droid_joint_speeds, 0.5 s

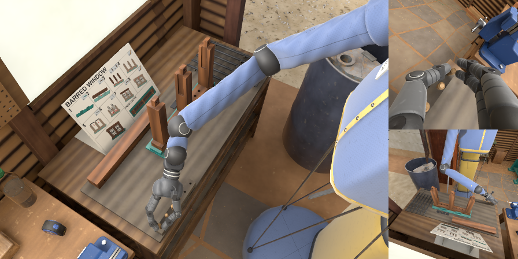R joints 41 13 -76 82 -44 -8 96, 599 328 92, -10 76 -64, 84 41 35, 11, tips 0 -17 177, 15 17 178, -15 16 179. Torso joints 932. Base. Camera 345 605 1239, 22 -51 -83, -91 -41 0

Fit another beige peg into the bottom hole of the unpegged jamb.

[0.00, 0.00, 0.00, 0.00, 0.00, 0.00, 0.00, 0.97, 0.000, 0.001, -0.002, 0.000, -0.015, 0.000, 0.000, 0.001, -0.001, 0.000, 0.000, 0.000, 0.000]
